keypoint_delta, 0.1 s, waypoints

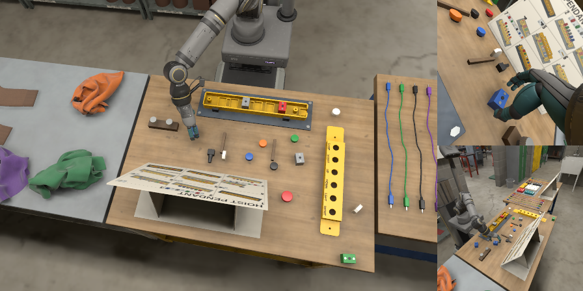R -156 989 478, 0 100 0, 19 0 -98, 55, tips 13 6 104, 20 73 105, 5 73 105. Base. Camera 1035, -6 92 38, 100 7 0

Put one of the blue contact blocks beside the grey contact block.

R500502500501500496499500504t500501500i500498500m500498500 B499499500
